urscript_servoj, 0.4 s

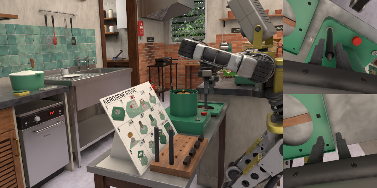R joints 116 82 -121 122 -89 84 40, 342 -349 868, 0 0 -100, -1 -100 0, 26. L joints 108 10 -95 109 106 -83 113, 314 -32 939, 0 0 -100, -26 97 0, 24. Torso joints 334. Base. Camera 35 1324 1207, 44 -87 -20, -90 -44 -4
servoj([2.0313, 1.4254, -2.1085, 2.1286, -1.5601, 1.4714, 0.6918]) # right
rq_move(194) # right
servoj([1.8894, 0.1730, -1.6585, 1.9101, 1.8554, -1.4415, 1.9699]) # left
rq_move(200) # left
set_torso([0.334])
set_base([0.000, 0.000, 0.0000])

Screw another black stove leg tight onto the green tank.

servoj([2.0331, 1.4264, -2.1074, 2.1292, -1.5588, 1.4736, 0.6914]) # right
servoj([1.9821, 0.1597, -1.7398, 1.9079, 1.9273, -1.3553, 2.7693]) # left
rq_move(255) # left
